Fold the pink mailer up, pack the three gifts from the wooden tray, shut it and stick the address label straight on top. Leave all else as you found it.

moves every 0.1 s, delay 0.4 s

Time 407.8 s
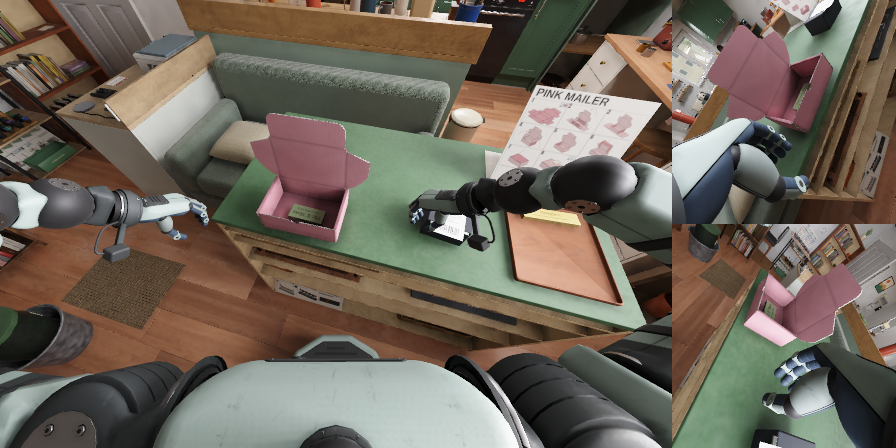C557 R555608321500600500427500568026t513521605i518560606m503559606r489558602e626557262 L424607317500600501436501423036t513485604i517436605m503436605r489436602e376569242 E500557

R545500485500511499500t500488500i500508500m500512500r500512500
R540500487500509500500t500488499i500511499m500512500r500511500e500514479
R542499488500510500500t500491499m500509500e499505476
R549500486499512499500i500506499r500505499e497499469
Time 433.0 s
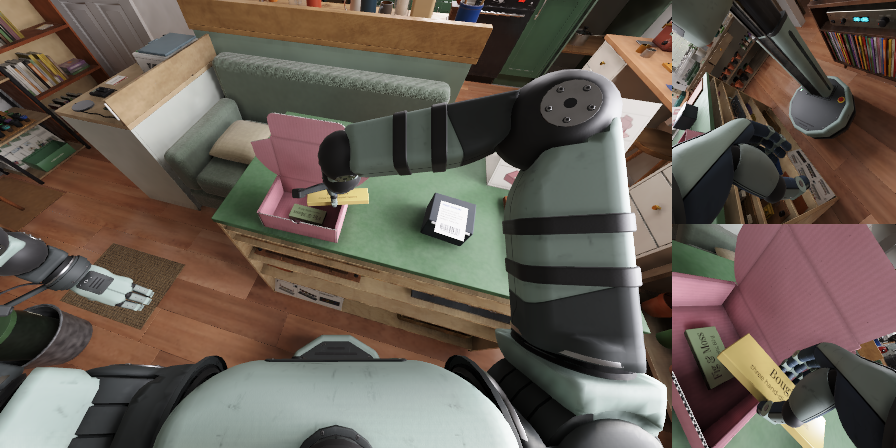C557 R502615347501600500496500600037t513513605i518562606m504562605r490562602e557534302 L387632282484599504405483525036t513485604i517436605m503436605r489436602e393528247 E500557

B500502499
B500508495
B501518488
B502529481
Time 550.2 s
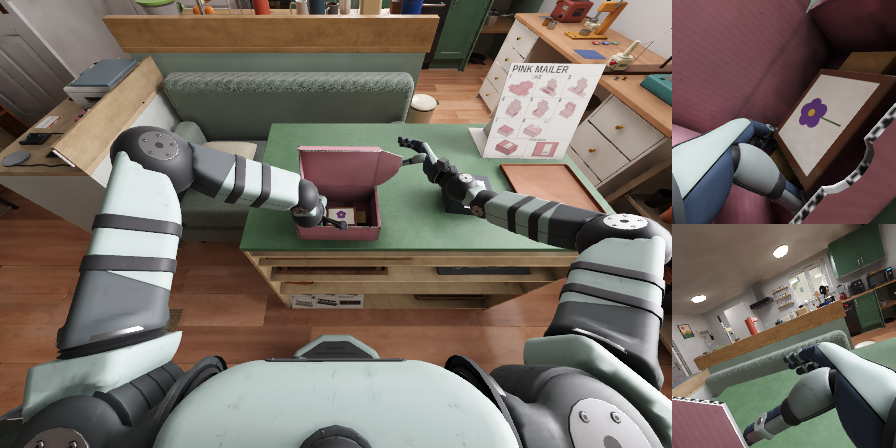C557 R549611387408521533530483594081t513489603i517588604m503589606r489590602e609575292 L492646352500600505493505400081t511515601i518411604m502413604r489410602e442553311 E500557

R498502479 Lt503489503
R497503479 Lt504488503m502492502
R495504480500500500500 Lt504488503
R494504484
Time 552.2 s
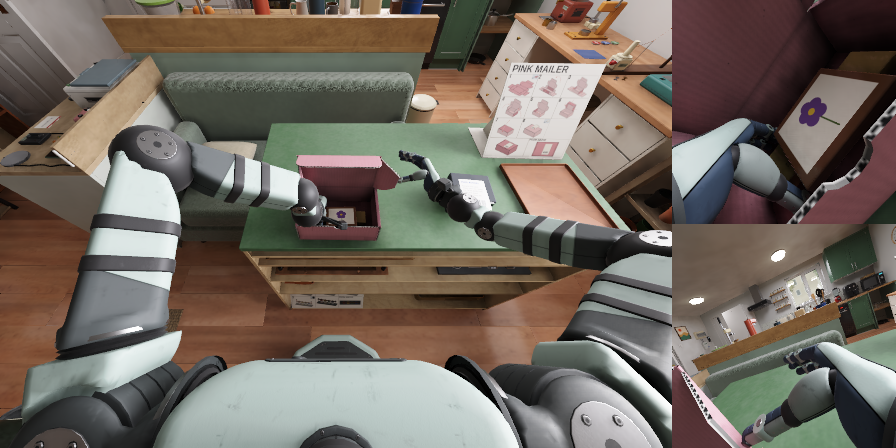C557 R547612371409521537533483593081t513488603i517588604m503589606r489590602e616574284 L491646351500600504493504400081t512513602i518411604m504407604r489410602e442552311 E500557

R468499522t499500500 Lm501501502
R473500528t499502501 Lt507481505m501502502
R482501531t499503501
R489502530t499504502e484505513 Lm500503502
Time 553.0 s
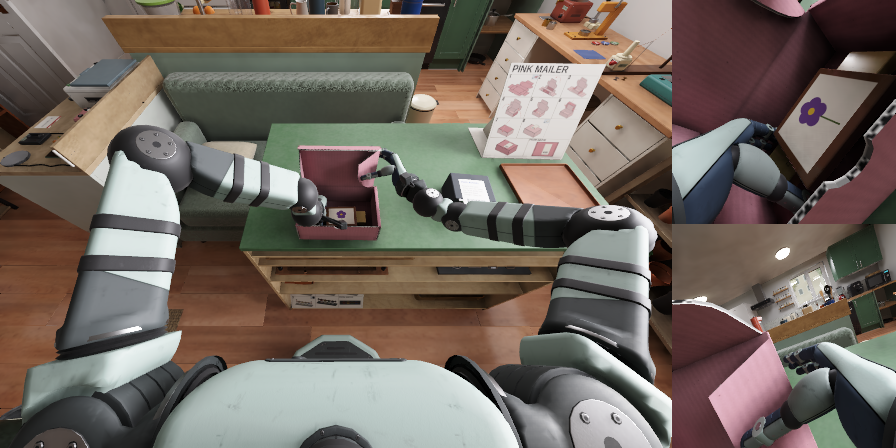C557 R526610377409521536533483593081t513485602i517588604m503589606r489590602e605575297 L492646351500600504492504400081t512512603i518411604m504406604r489410602e442552311 E500557

Rt499505502 Lt507478505
Rt499505501 Lm500507503
Lm500508503
Lt507478505m500509503
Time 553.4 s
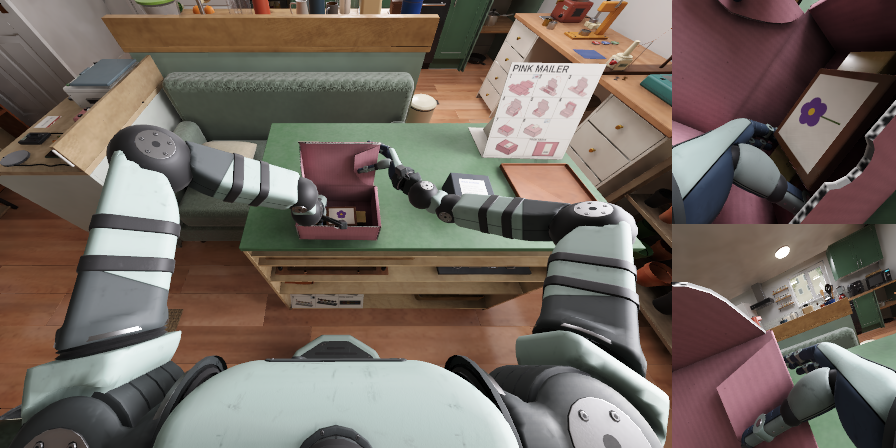C557 R525610381409521536533483593081t513487602i517588604m503589606r489590602e602576299 L492646351500600504492504400081t512513602i518411604m504407604r489410602e442552311 E500557

hold
Lt507477505m499510503
Rt500503501 Lm499511502
Lt507479504
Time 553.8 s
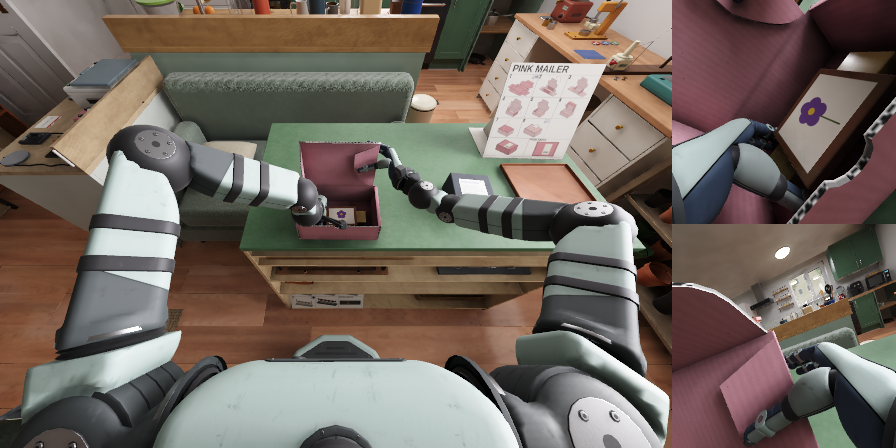C557 R525610381409521537533483593081t512490603i517588604m503589606r489590602e602576299 L492646352500600504492504400081t512512603i518411604m504407605r489410602e442552311 E500557

Rt501502501 Lt507480504m500512502
Lt507480504m500512503
Rt500499500 Lm500513503
Rt500498500
Rt499497499 Lt507478505m500513503
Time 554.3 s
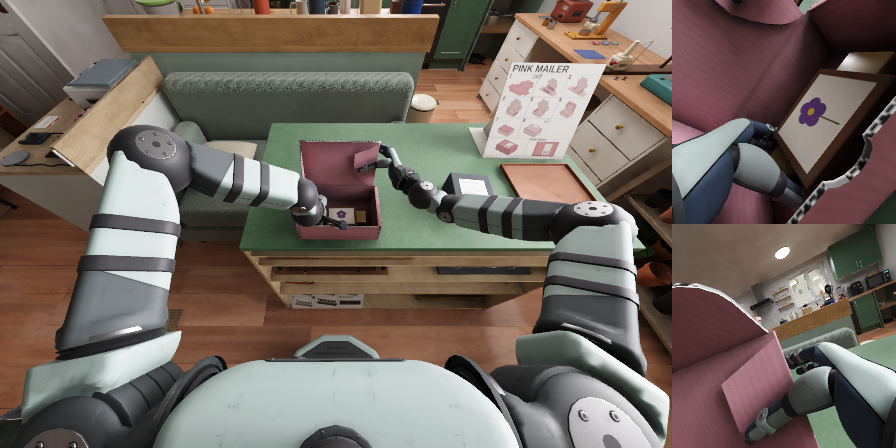C557 R525610381409521537533483593081t512491603i517588604m503589606r489590602e602576299 L492646352500600504492504400081t512512602i518411604m503407604r489410602e442552311 E500557

Rt499497499 Lt507477505m500514503
Rt499498499
Rt499499499 Lt507476505
Lm500515503
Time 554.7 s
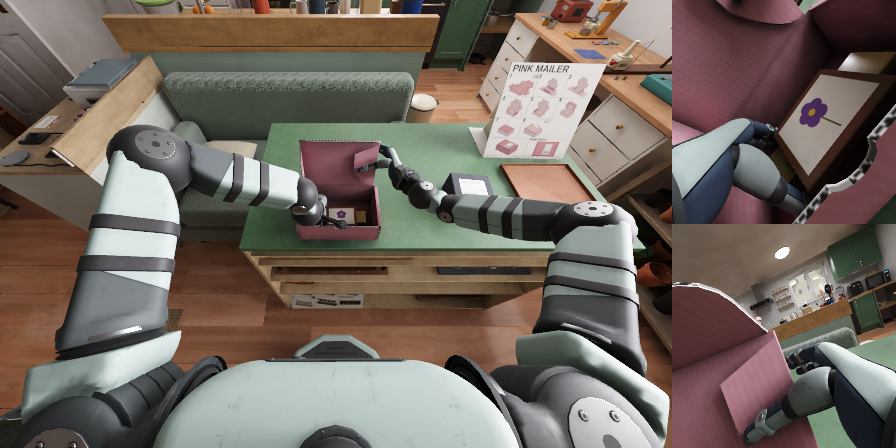C557 R525610381409521537533483593081t513489603i517588604m503589606r489590602e602576299 L492646352500600504492504400081t512513602i518411604m503408604r489410602e442552311 E500557

Rt499500500 Lt507475505m500515504
Rt499500500 Lt507474505m500516504
hold
R499502503t498500500 Lt507473505m500517503
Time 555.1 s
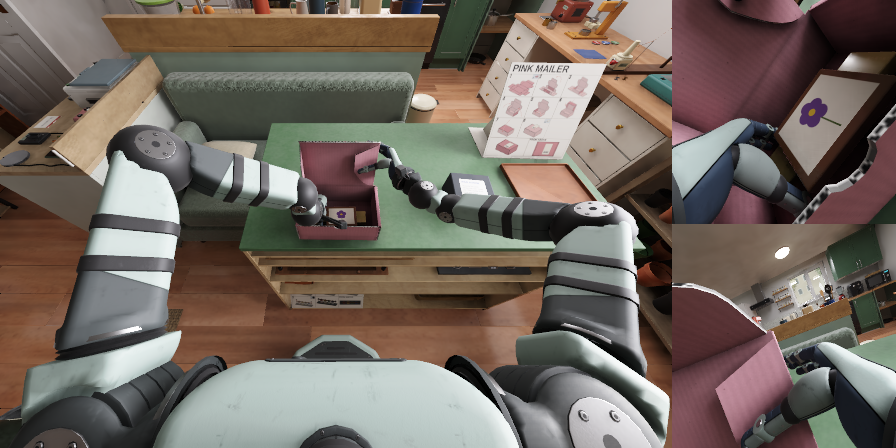C557 R525610381409521537533483593081t513484601i517588604m503589606r489590602e602576299 L492646352500600504492504400081t512513602i518411604m503408604r489410602e442552311 E500557

R498504505t498500500
Rt498500500 Lt507472505m500518503
R498504504
Lm500519503
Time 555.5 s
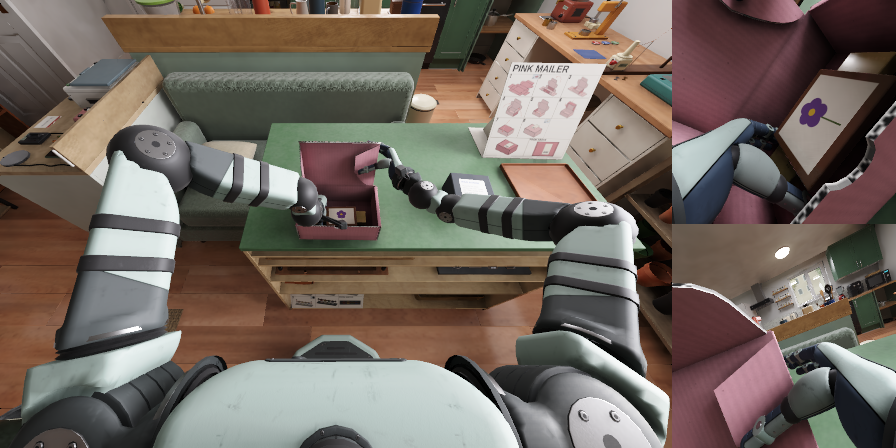C557 R525610381409521537533483593081t512483600i517588604m503589606r489590602e602576299 L492646352500600504492504400081t512513602i518411604m503408605r489410602e442552311 E500557

Lt507471505
hold
R499502504 Lm500520502
R499501508 Lt507470505
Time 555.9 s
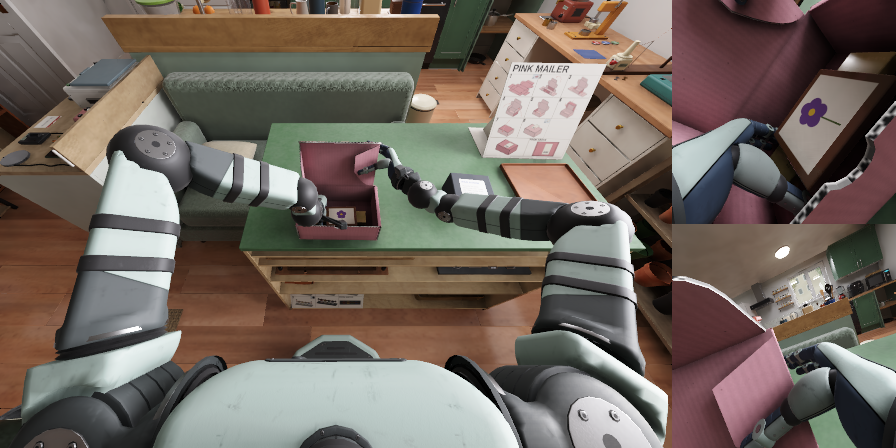C557 R525611382409521536533483593081t512481599i517588604m503589606r489590602e602576299 L492646352500600504492504400081t512513602i518411604m503408605r489410602e442552311 E500557

R499501509 Lm500521502
L497521497498499500500m500521502
hold
R500502503 Lm500522502
hold
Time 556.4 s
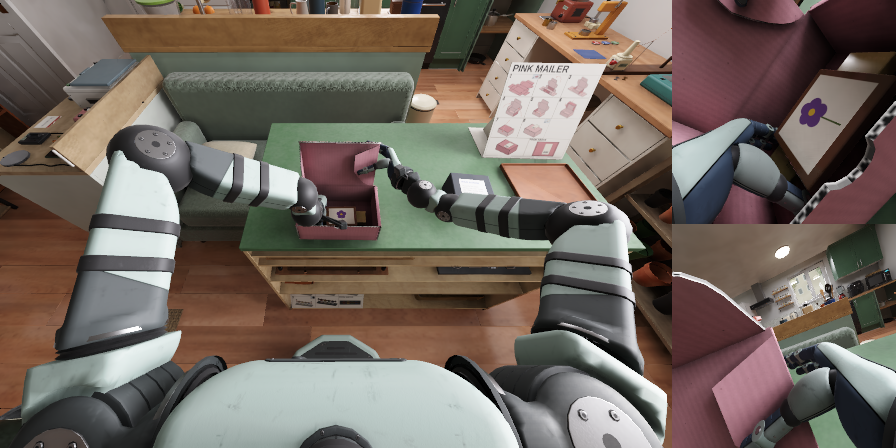C557 R524611383409521536533483593081t512481599i517588604m503589606r489590602e601576300 L492646352500600504492504400081t513513602i518411604m503408605r489410602e442552311 E500557

Rt500503501
Lm500523502
hold
Rt500504502
Rt500505502 Lm500524502
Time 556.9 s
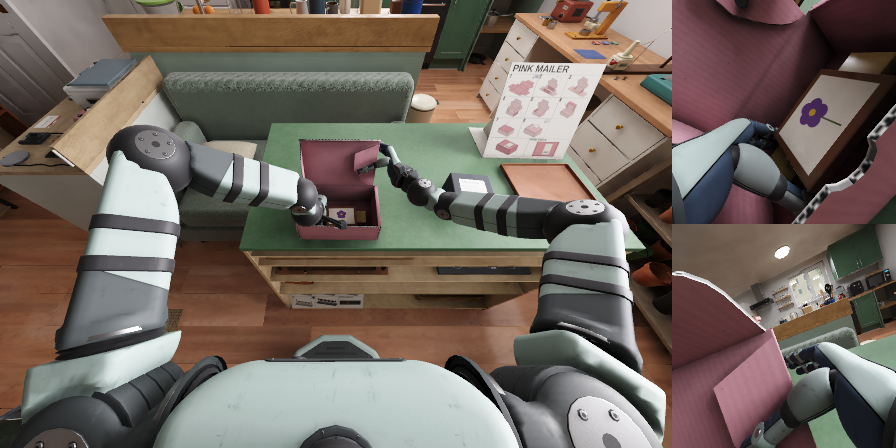C557 R525611384409521537533483593081t511480599i517588604m503589606r489590602e601576300 L492646352500600504492504400081t512513602i518411604m503408605r489410602e442552311 E500557

Rt500507503
Rt500508503
Rt500508503
Rt501508503 Lm500525501
Rt501509503
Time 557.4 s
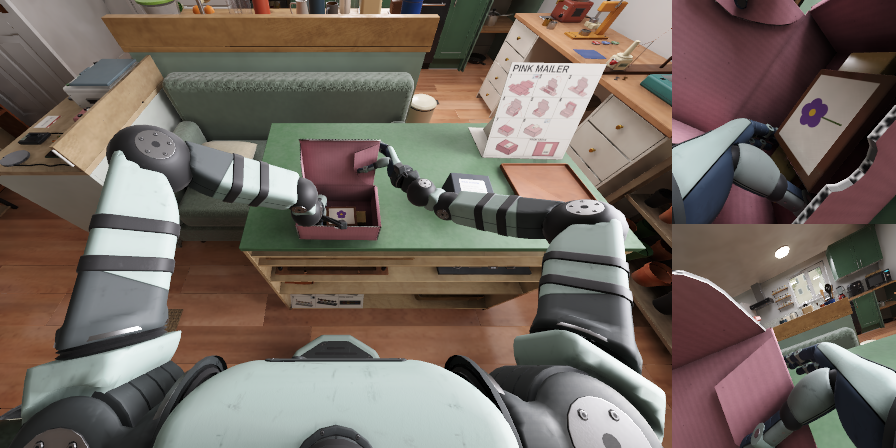C557 R524611384409521537533483593081t512482600i517588604m503589606r489590602e601576300 L492646352500600505492505400081t512513602i518411604m503409605r489410602e442552311 E500557

Rt501509503
Rt501509503 Lt507469505m500525501
R499501502t501512503i500499500r500498500 Lm500526501
R502501490t501507502i500496501m500496500r500495500
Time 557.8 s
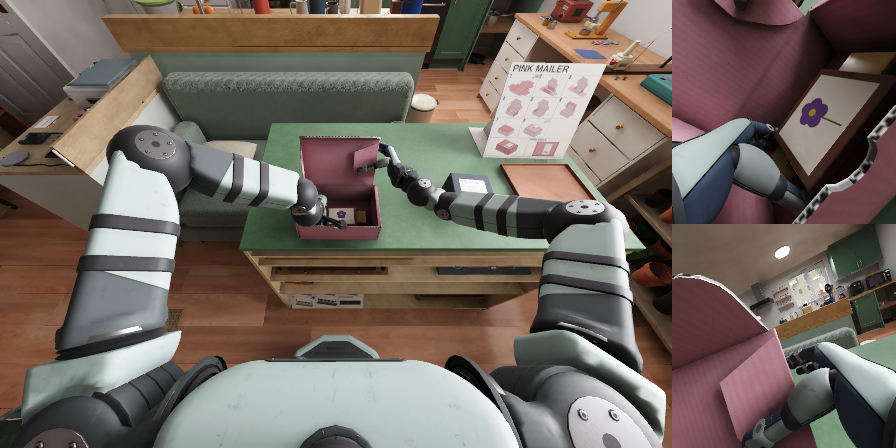C557 R525611384409521537533483593081t512486602i517588604m503589606r489590602e601576300 L492646352500600505492505400081t513513602i518411604m503409605r489410602e442552311 E500557

R506501473t501500500i500493501m500493500r500492500
R516501466i500492500m500490500r500490500
R525501469i500494499m500489500r500489500
R531497479498498499500m500489499r500489500 L498507495m500525502
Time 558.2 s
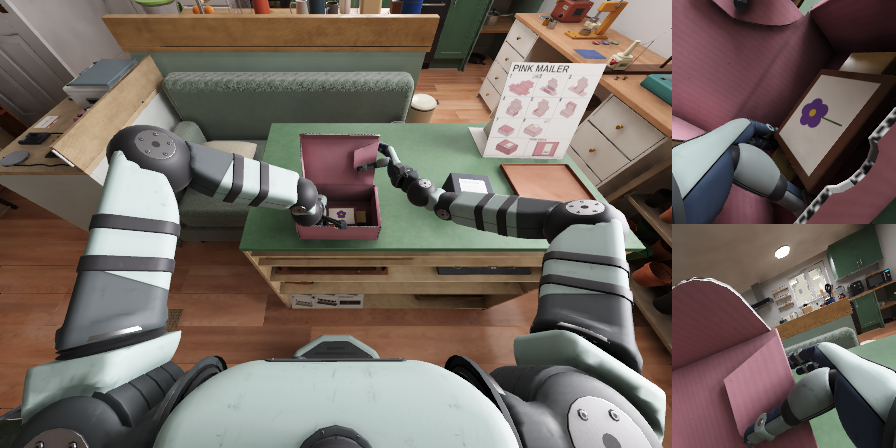C557 R525611384409521536533483593081t512490603i517588605m503589606r489589602e601576300 L492646352500600505492505400081t513513602i518411604m503410605r489410602e442552310 E500557

R532491488495496497500t500499500i501496499m500490500r500494500 L499487494
R520474496489493493500m500495500r500495500 L501468496
R503456499483489489500i500496500m500497500 L501453497t501494500m500493500
R493444498480487486500t500501500i500501500m500499500 L500453483t497510499m500481499e494471487
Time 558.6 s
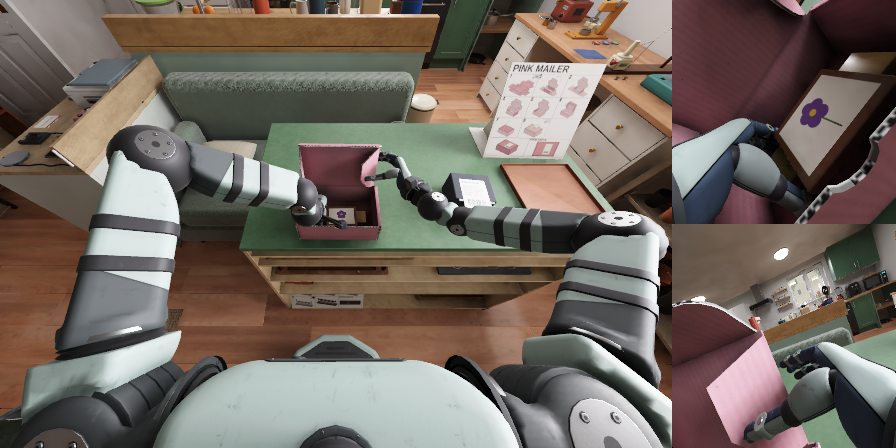C557 R531611372410521537534483592075t513491604i517576607m503579606r489578602e610575292 L492646352500600505492505400081t513513602i518411604m503410605r489410602e442552310 E500557

R491444499478487485500t500511503i500496500m500497500 L499462469t496516498m500479498
R480454501479488486500t500501501i500499500m500499500 L498475458t495521497
R465468503481490487500t500503501i500497500e460460526 L496485452t496517497m500493499
R452483503485491489500t500503500m500501500 L481492459500503500500
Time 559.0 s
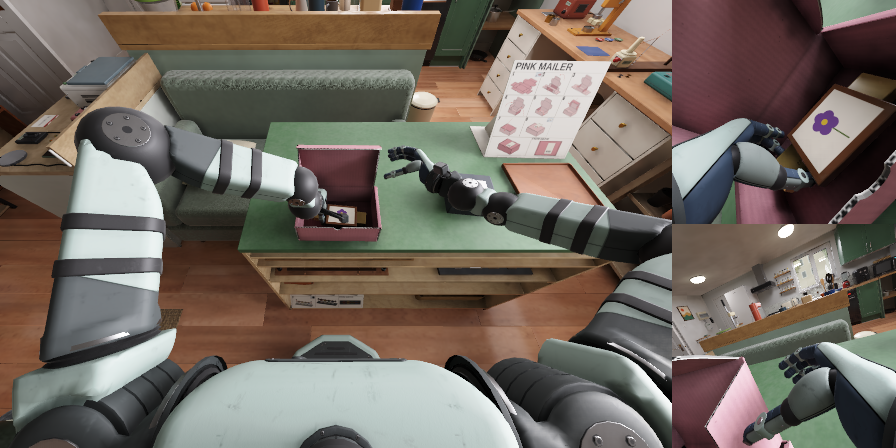C558 R539602367409533524523494597069t513490603i518573606m503571605r489571602e617562279 L492634348500600502492502400052t519486607i518411604m503432607r489410602e440543304 E500557

R445493502488493492500t500508500 L462495474500506500500
R443500500491494494500t500510500 L447497487500508500500t499502499e432508481
R445505500492495494500t500509499 L442498494501508500500e420519474
R459512500495497496500t500504500i500498500m500499500 L444500499501510500500e416530463
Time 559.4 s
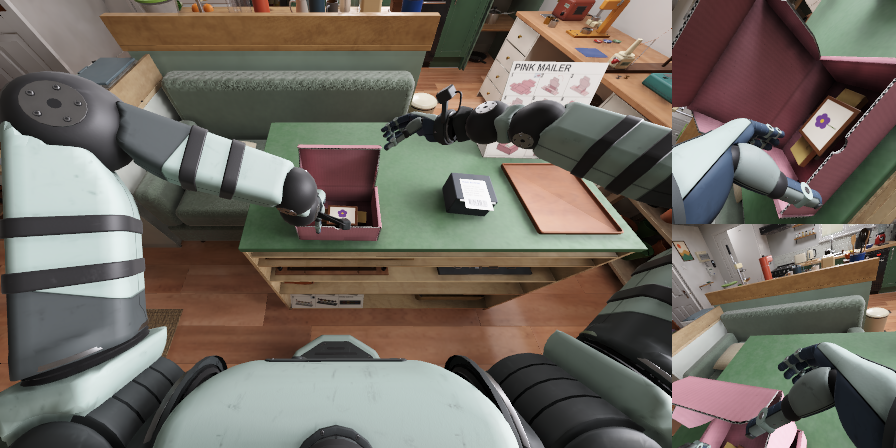C557 R531583367415553495507520598064t513493604i518571606m503569605r489570602e607542284 L492623333500600503493503400081t514505605i518411604m503411605r489410602e440533300 E500557

R477520499497499498500t500513500i500491499m500496499 L447500504501513501500e420539452
R492518498t500501500i500500499m500501500 L459501511501517501500
Rt500502500i500503500r500501500 L473501520501520500500
R502502499t499498499i500505500m500502500r501500500 L483503530501524500500
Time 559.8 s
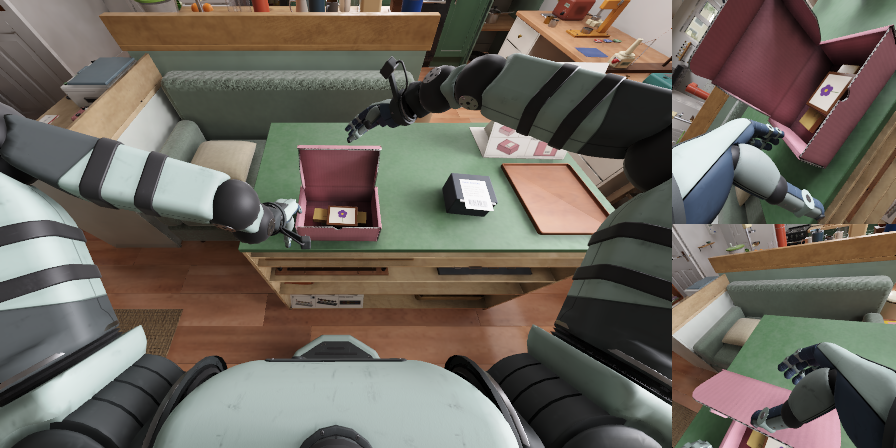C557 R509583367422559479500534594053t513504605i518570606m503569605r489570602e588536295 L473621326500600504483504402081t513510603i518411604m503410605r489410602e415534291 E500557

Rm500501500 L488504537502527499500
L489505541503530499500
Rt499500500 L489505541503530499500
Rr499500500 L489505540503530499500
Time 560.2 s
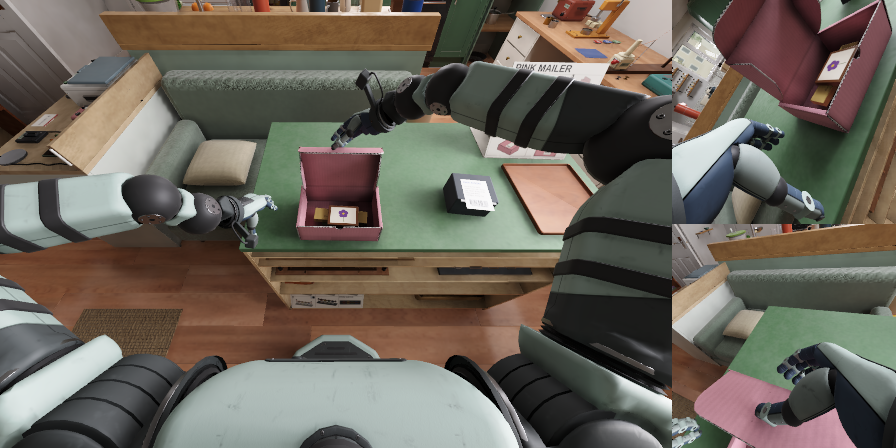C557 R503588367423560476500537593046t513509605i518567605m503569605r489570602e583537299 L456621331501600505461505408081t512510603i518411604m503410605r489410602e390549273 E500557

L490504539503530499500
L490504540503530499500
L490504540503529499500
L494503528502521499500
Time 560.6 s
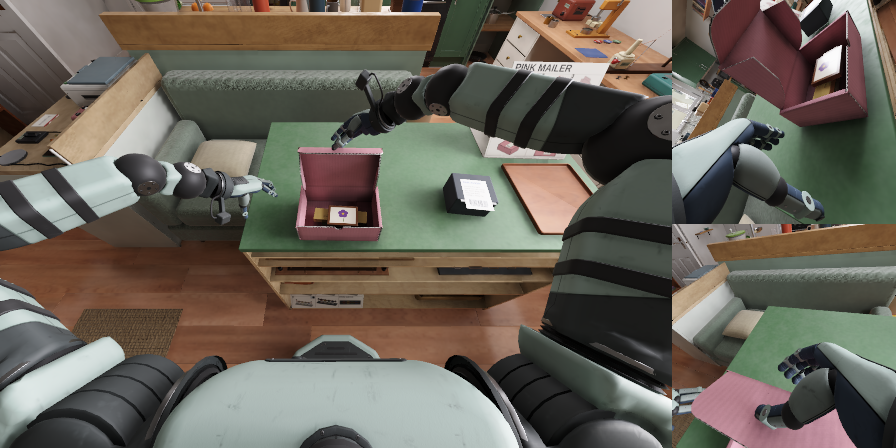C557 R503589367423560477500537593048t513509604i518569605m503570605r490570602e583537299 L451623348505600506428508431081t512510603i518411604m503410605r489410602e390554276 E500557

L498501511
L499498501501502500500
hold
hold
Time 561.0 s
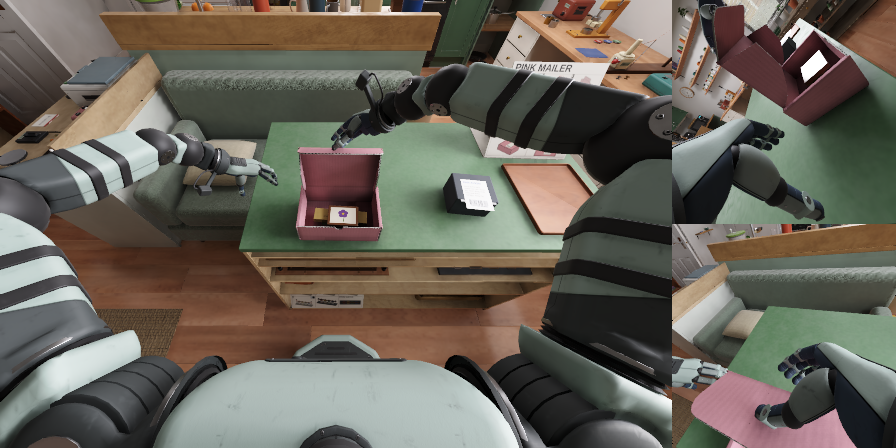C557 R503589367423560477500537593048t513509604i518569605m503570605r489570602e583537298 L446625365509599507406511468081t512510603i518411604m503410605r489410602e402555291 E500557

L501500499
hold
hold
R502498497 L501499497
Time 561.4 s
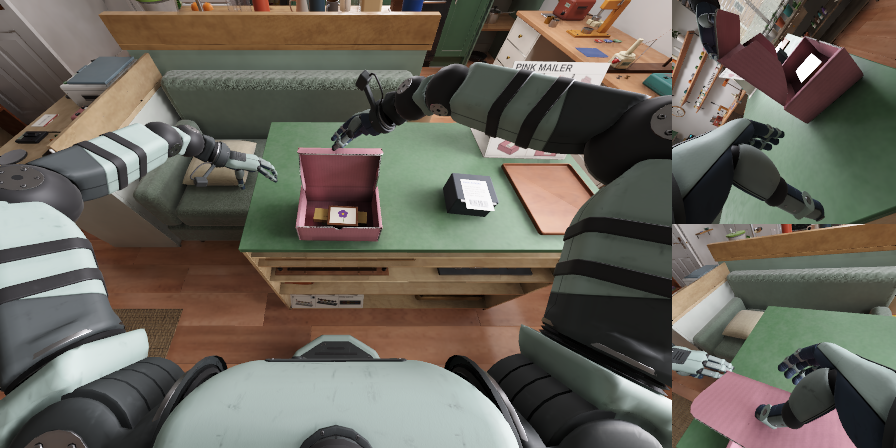C557 R503588367423560477500537593048t513509604i518569605m503570605r489570602e583537298 L445625368510599507403512477081t512510603i518411604m503410605r489410602e406556294 E500557

R503498496 L501499496
hold
hold
hold
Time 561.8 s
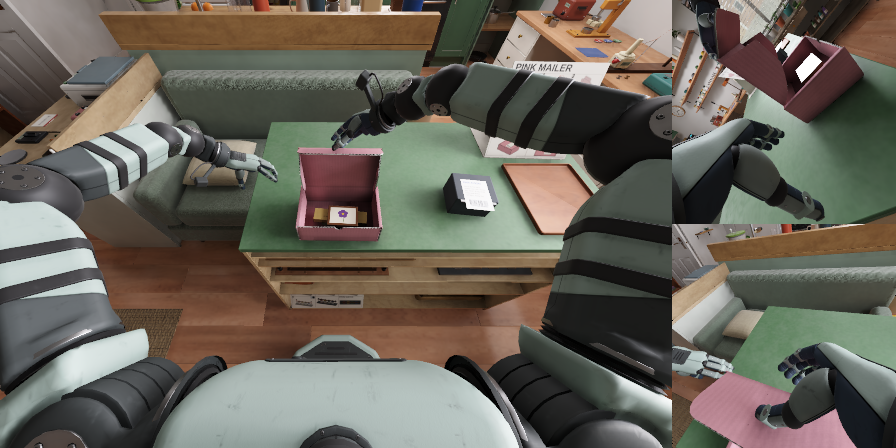C557 R503589367423560477500537593048t512509604i518569605m503570605r489570602e583537298 L445626368510599507403512477081t512510603i518411604m503410605r489410602e406556294 E500557

hold
hold
hold
hold
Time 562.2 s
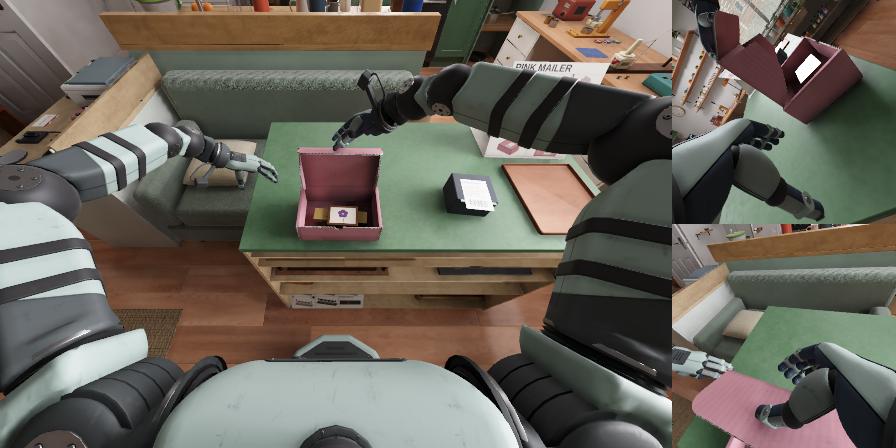C557 R503588367423560477500537593048t512509604i518569605m503570605r489570602e584537298 L445626367510599507403512477081t512510603i518411604m503410605r489410602e405556294 E500557

hold
hold
hold
hold
hold
hold
Rt501500500
hold
hold
Rt499500500
Rt499500500
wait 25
R500504489508500500500
R500508480516500500500
R501510474520500500500
R501509473520500500500
R500511474520500500500
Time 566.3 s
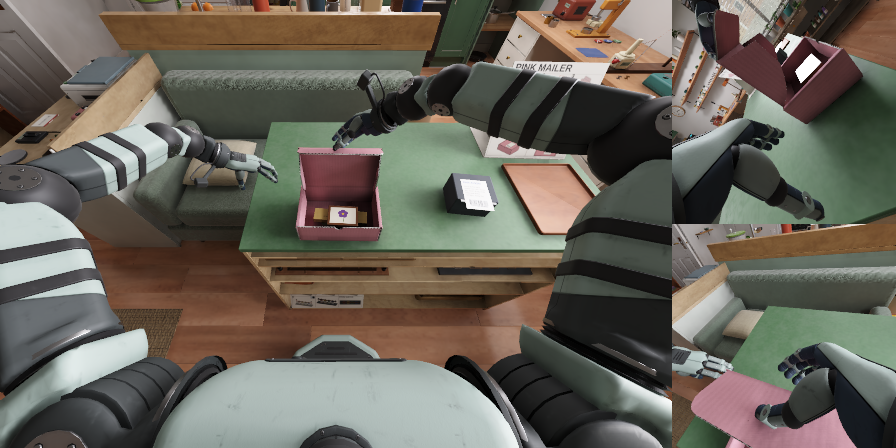C557 R503588367423560477500537593048t513509604i518569605m503570605r489570602e584537298 L445626367510599507403512477081t512510603i518411604m503410605r489410602e405556294 E500557

R500514475520500500500 L503500501
R499517476520500500500t498499500 L519504507498500500500
R499518477520499500500t497499500 L537508514497500501500
R500521480520499500500 L547511516497501501500
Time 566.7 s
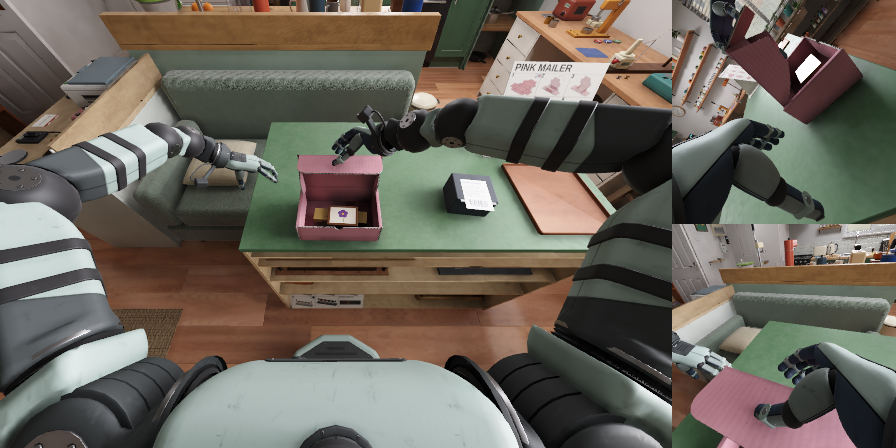C557 R503592358423564493501512599048t514509604i518569605m503570605r489570602e592537294 L445626367510599507403512477081t512510603i518411604m503410605r489410602e405556294 E500557

R500523482520499500500r501499500 L547511514498500500500
R499524483520499500500t497500500 L543513507499500500500
R498524484520499501500 L540514500
R499526487520500501500t496500500r500499501 L538515495500500500500
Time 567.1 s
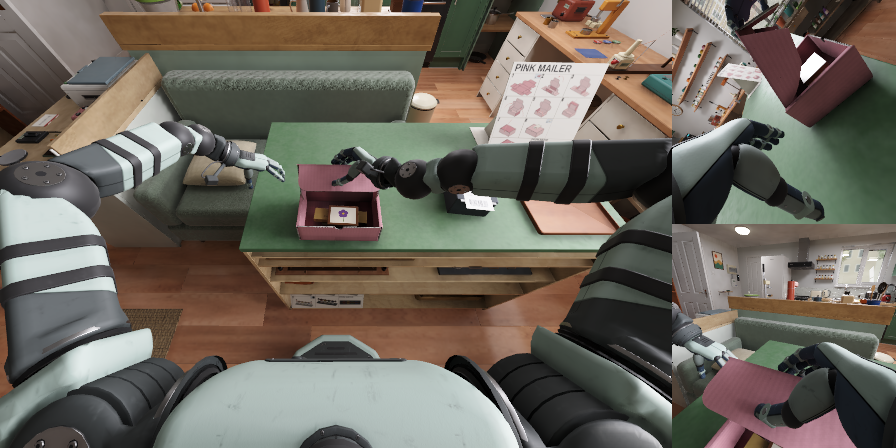C557 R503598350423563511501483599048t514509604i518569605m503570605r489571602e599543293 L453627371510599505403511477081t512510603i518411604m503410605r489410602e411558299 E500557

R500526491519501500500 L536514493
R501519496513501500500r500498501 L525511490
R500508499r500498500 L514506488
Rt498502500r500497500 L505501491
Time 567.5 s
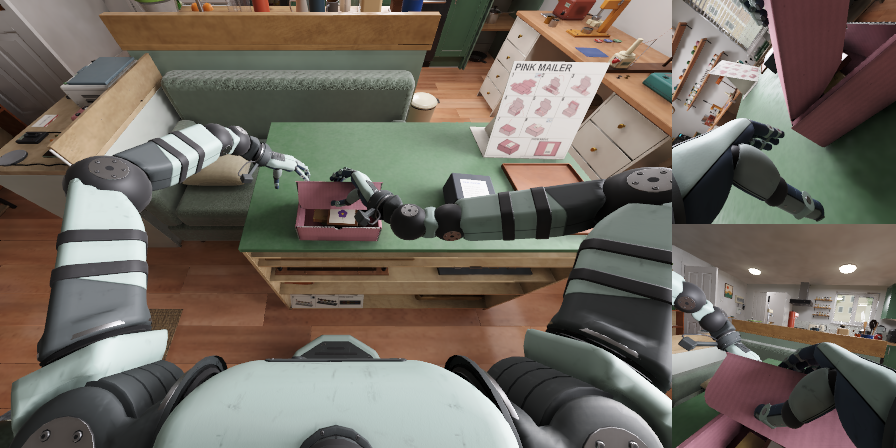C557 R502607343423558527500457590049t513508605i518569605m503570605r490571602e601560296 L471633374510600502403510477081t512510603i518411604m503410605r489410602e422562305 E500557

Rt500505500i500497500m500499500r499499499
Rt501508500i500496500m500498500
Ri500496500
Rt501508500i500497500m500498500r500499500
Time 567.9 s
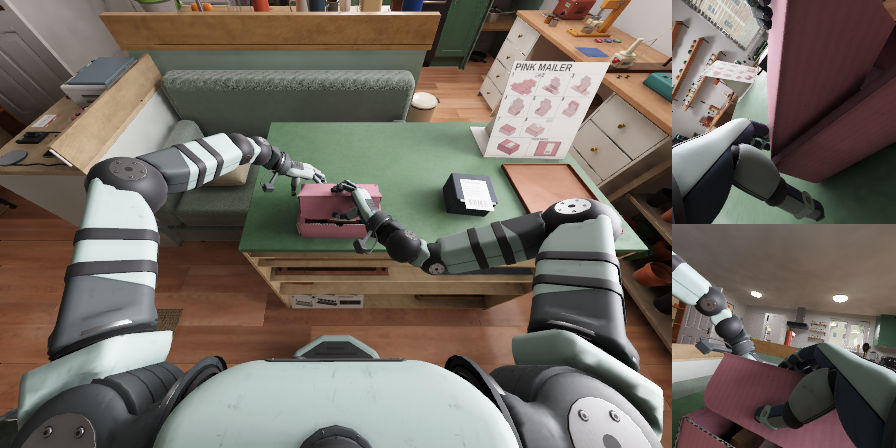C557 R503614341424553538501442582050t512507605i518569605m503570605r490571603e599577299 L482638371510600502403510476081t512510603i517411604m503410605r489410602e425564306 E500557

Ri500497500m500497500 Li502500500
Rt500507499
Rt499506499
Rt499504499i500499500 Li503499500
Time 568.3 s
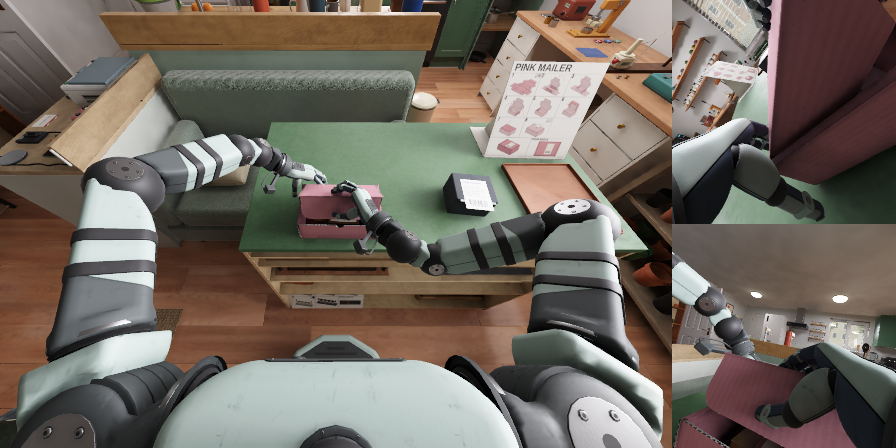C557 R503614340424552538501442582046t512509605i518566605m503569605r489571602e600577299 L482638370510599502404510476081t512510603i517411604m503410605r489410602e425564307 E500557

Rt498502500m500499500
Ri500501500 Li503499500
Rt498501500
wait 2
Rt499501500
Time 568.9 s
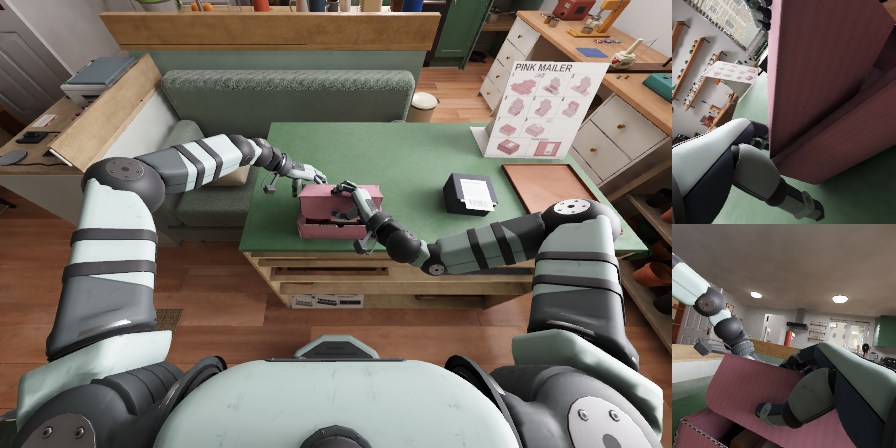C557 R503613341424552538501442581044t513510604i518565605m503568605r489571602e600577299 L482638370510599502404510476081t512510603i518411604m503410605r489410602e425564307 E500557

hold
Ri500501500
Rt499501500 Li501500500
hold
hold
hold
hold
hold
Rt499501500m500500499
Rm500500499
Rm500500501
Rm500500501
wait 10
R501502503501500500500 L502500497
R502504505502500500500 L505500498
R502504505
Rt498501500i500503500m500501500
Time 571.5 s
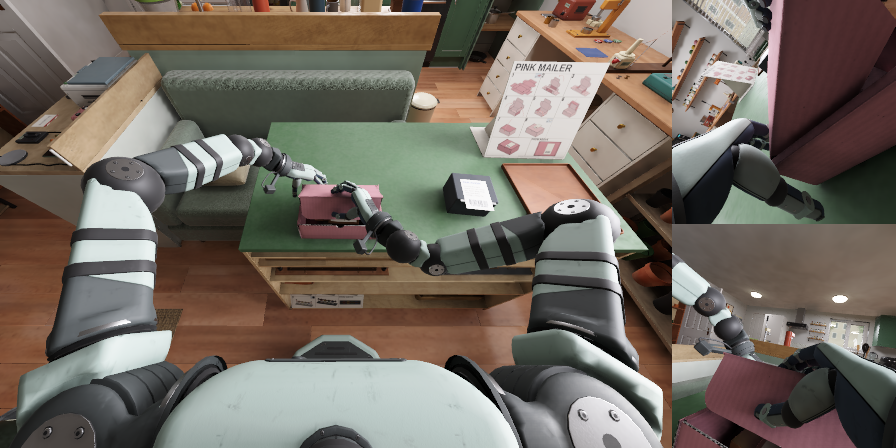C557 R503614341424552538501442582046t514509605i518566605m503568606r489571602e600577299 L482638370510599502404510476081t512510603i518411604m503410605r489410602e425564307 E500557

hold
L501500497500502500500
Li502499500
Rt497503499
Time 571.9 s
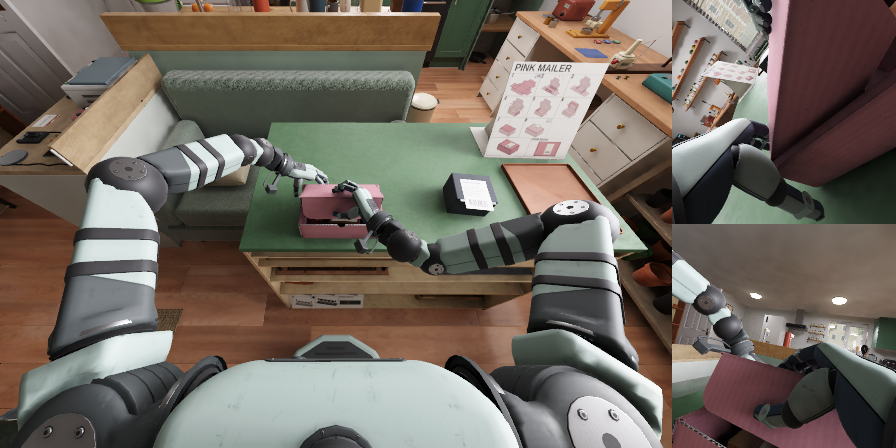C557 R504614342424552539501441581047t514508605i518566605m503568606r489570602e600577299 L483638371510599502404510476081t512510603i517411604m503410605r489410602e425564307 E500557

hold
Rt497505499
Rt497505500
Rt497506500
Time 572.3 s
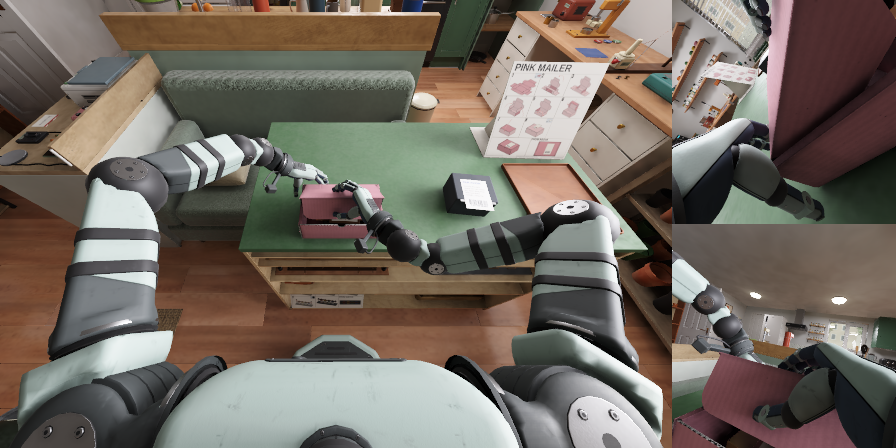C557 R504614342424552539501441581050t514507605i518569605m503569606r489570602e600577299 L483638371511599502403511476081t512510603i518411604m503410605r489410602e426564307 E500557

hold
Rt497506500
Rt497506500
Rt497507500
hold
Rt497507500
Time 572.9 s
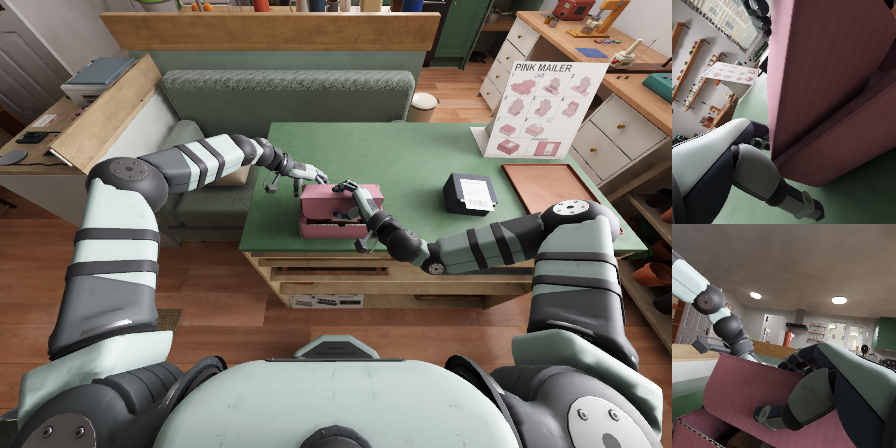C557 R504614342424552539501441581049t513507604i518569605m503569606r489570602e600577299 L483638371511599502403511476081t512510603i518411604m503410605r489410602e426564307 E500557

hold
R500500501
Li502499499
hold
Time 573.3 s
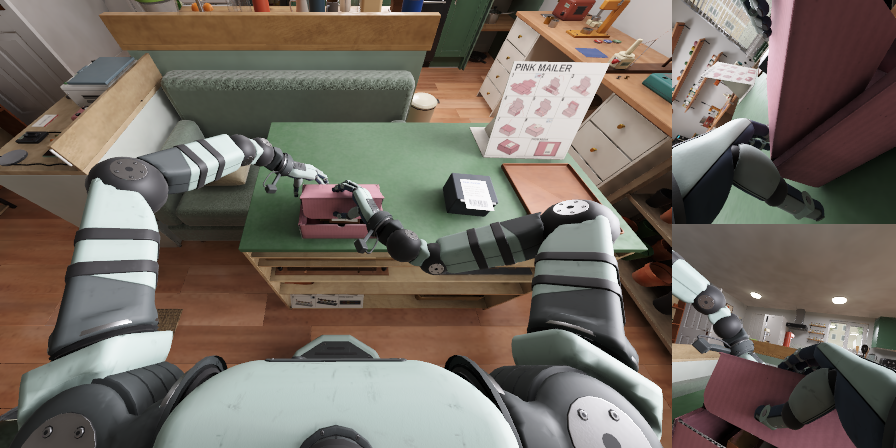C557 R504614342424552539501441581049t513508604i518569605m503569606r489570602e600577299 L483638371511599502403511476081t512510603i518411604m503410605r489410602e426564307 E500557

R500501501
Rt498507500 L501500497
Li502497499
hold
Li503496499
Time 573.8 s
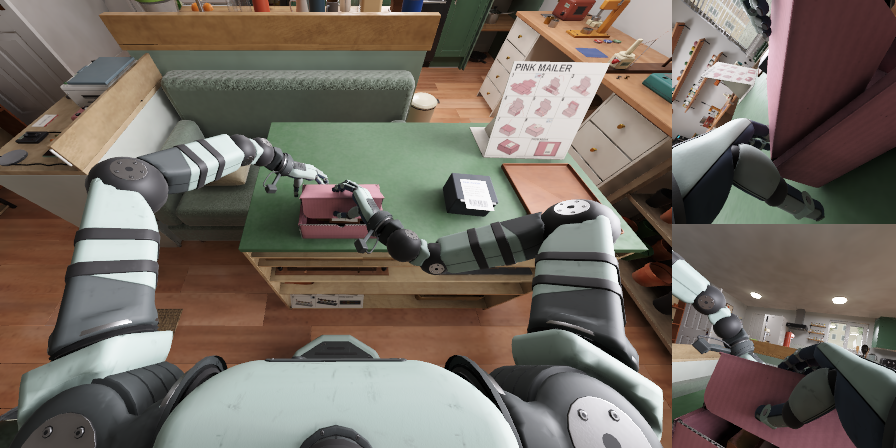C557 R504614342424552539501441581048t512509605i518569605m503569606r489570602e600577299 L483638371511599502403511476081t512510603i518412605m503410605r489410602e426564307 E500557

hold
Li502497499
Rt498506499
hold
hold
